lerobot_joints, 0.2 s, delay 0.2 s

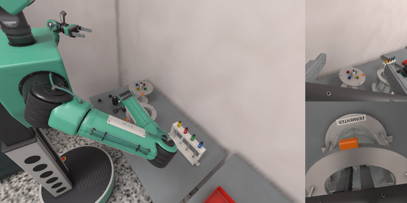R joints 62 39 -94 124 -137 83 -95, 454 -112 157, 29 2 -96, -7 100 0, 13. L joints -15 32 66 135 -68 75 -26, 357 438 522, 80 -59 -7, -59 -80 3, 110. Torso joints 734. Base. Camera 132 -666 895, 47 57 -67, 83 -54 12
{"right_j1.pos": 61.7, "right_j2.pos": 38.5, "right_j3.pos": -93.5, "right_j4.pos": 123.7, "right_j5.pos": -137.2, "right_j6.pos": 83.4, "right_j7.pos": -95.0, "right_grip.pos": 12, "left_j1.pos": -15.2, "left_j2.pos": 32.0, "left_j3.pos": 66.5, "left_j4.pos": 135.0, "left_j5.pos": -67.9, "left_j6.pos": 75.2, "left_j7.pos": -26.3, "left_grip.pos": 100, "t1.pos": 734.1, "forward.pos": 0.0, "left.pos": 0.0, "turn_left.pos": 0.0}

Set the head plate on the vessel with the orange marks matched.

{"right_j1.pos": 64.7, "right_j2.pos": 38.5, "right_j3.pos": -90.2, "right_j4.pos": 125.9, "right_j5.pos": -130.7, "right_j6.pos": 88.2, "right_j7.pos": -92.3, "right_grip.pos": 12, "left_j1.pos": -15.2, "left_j2.pos": 32.1, "left_j3.pos": 66.4, "left_j4.pos": 135.0, "left_j5.pos": -68.0, "left_j6.pos": 75.2, "left_j7.pos": -26.2, "left_grip.pos": 100, "t1.pos": 734.0, "forward.pos": 0.0, "left.pos": 0.0, "turn_left.pos": 0.0}
